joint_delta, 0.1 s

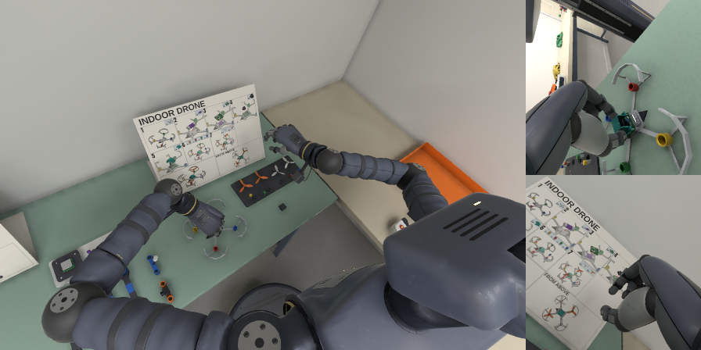R joints 59 40 -67 122 10 -59 59, 577 -50 203, 55 19 -81, 73 36 58, 9, tips 16 30 124, 15 64 125, 6 43 74, -10 40 66, -21 39 60. L joints 67 56 -85 99 121 -75 -129, 419 185 38, 17 -38 -91, 89 45 -2, 8, tips 16 -30 124, 16 -61 126, 7 -45 63, -10 -43 56, -22 -42 51. Torso joints 718. Base. Camera 117 285 845, 45 -34 -83, -39 -91 16

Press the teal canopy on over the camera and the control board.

R500500500500500500500501t500501500i500500500m500501500r500500499l501500500 L497499500498498502498492t500489498i502511497m500500500r500501500l500500500 B500500500
